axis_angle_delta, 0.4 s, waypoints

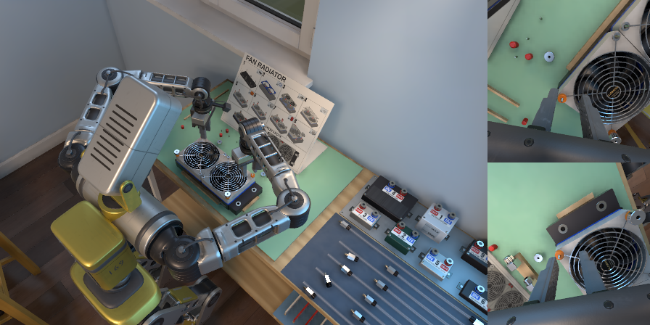R 456 -76 903, -1 0 -100, -94 34 1, 31. L 486 166 902, 0 0 -100, -92 -40 0, 31. Base. Camera -138 -571 1938, 46 41 -79, 66 -75 0

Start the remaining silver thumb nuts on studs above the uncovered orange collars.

right position: 3.5 -0.1 -0.2; rotation: 0.01 -0.01 1.00 50.4
left position: 4.0 -0.8 -1.8; rotation: -0.01 0.00 1.00 49.6
base: 0.0 0.0 0.0
